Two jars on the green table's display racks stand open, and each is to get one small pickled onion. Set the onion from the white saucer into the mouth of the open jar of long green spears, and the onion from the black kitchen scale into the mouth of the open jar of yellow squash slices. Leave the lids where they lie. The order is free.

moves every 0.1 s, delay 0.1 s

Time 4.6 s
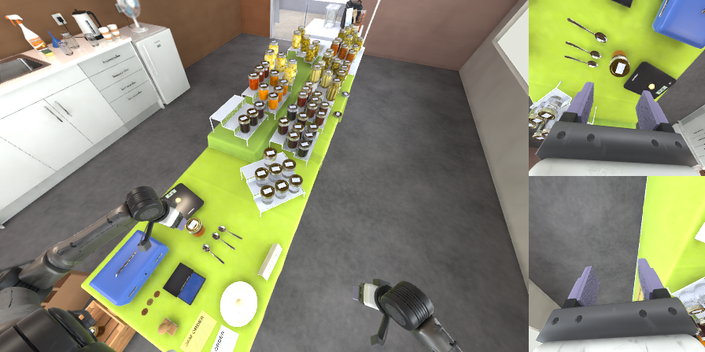C555 R578669255500600509405498530058e613622177 L416654313501600509405498532063e356617253 E527555

R448507499504493500500 L481514528504493500500
R448508498505493500500 L482514528504493499500
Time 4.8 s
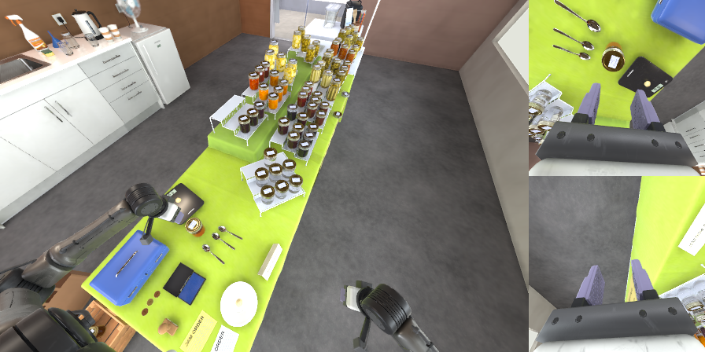C555 R566670255500599512403497524045e609627179 L411657319500599513404497526045e356617253 E527555

R448508498505492500500 L482513529505493500500
R448507499504492500500 L482514528505493500500
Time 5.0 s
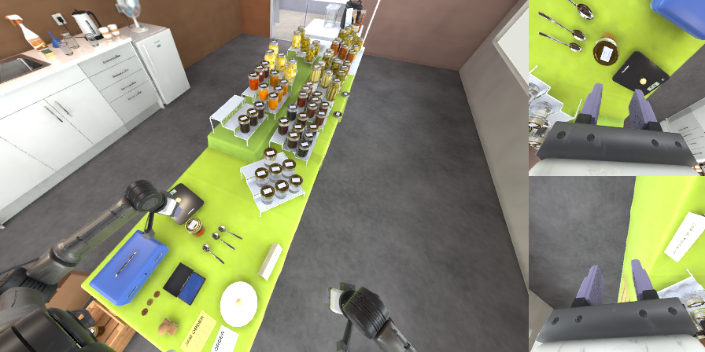C555 R555672254499599516402496519045e604633182 L407660325500599515402497521044e357618254 E527555

R448507499504492500500 L482514528505494499500
R448508499504492500500 L481514528505494500500
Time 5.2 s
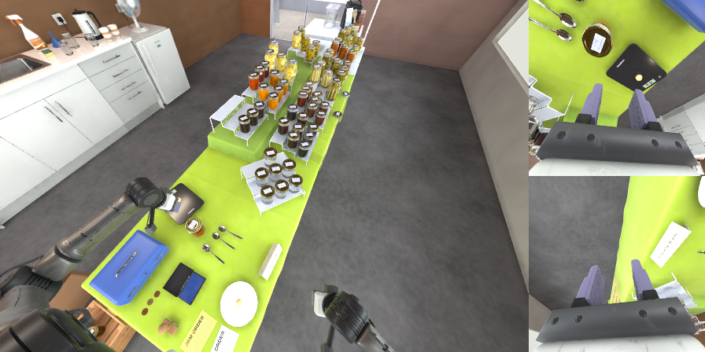C555 R543674254498598519401496513045e598638185 L403663332499598519401496516044e358620255 E527555

R448508499505492500500 L482513528505493500500
R448507499505492500500e469518515 L482513528505493499500
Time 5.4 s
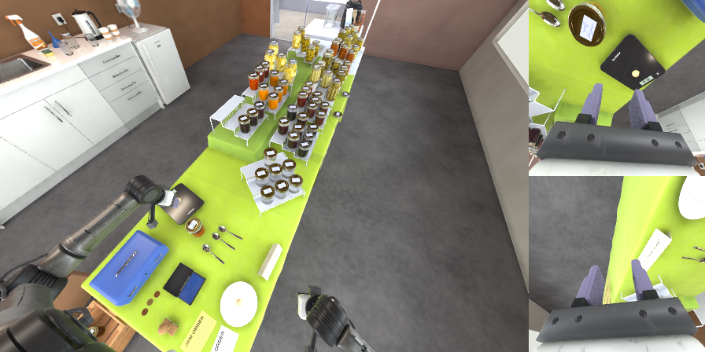C555 R532675254497598522400496507045e591643188 L399666338499598522401496511044e360621256 E527555

R448507498504493500500e468516516 L482514528504493499500
R448507499504493500500 L482514528504493500500
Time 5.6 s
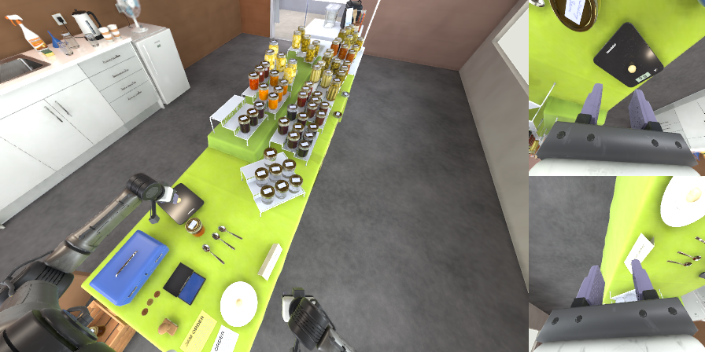C555 R520677253496597526400496500045e584647191 L395669344498597526400497505044e361622258 E527555

R447508499504492500500 L482515528505493500500
R448508498505492500500 L482517527505493500500
